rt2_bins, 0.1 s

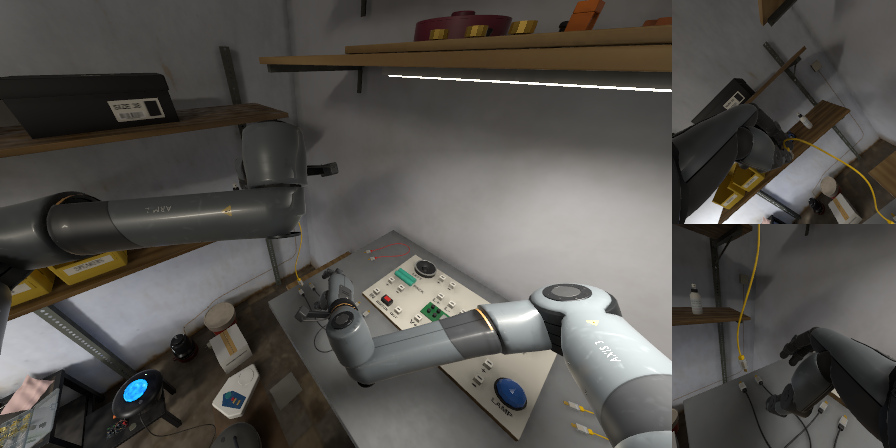R 527 36 957, 44 42 -79, 89 -34 31, 63, tips 17 10 124, 27 90 125, 6 88 125, -13 40 67. L 555 154 1235, 30 24 -93, -80 -47 -38, 0, tips 15 -44 123, 24 -58 126, 6 -50 122, -14 -43 56. Base. Head 0 36. Camera 137 0 1471, 81 0 -59, 0 -100 0

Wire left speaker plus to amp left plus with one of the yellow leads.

0 131 131 130 121 142 114 151 128 130 128 128 126 128 128 125 128 128 128 128 128 128 128 128 128 128 255 128 128 128 128 128 128 128 128 128 128 128 128 128 128 128 128 128
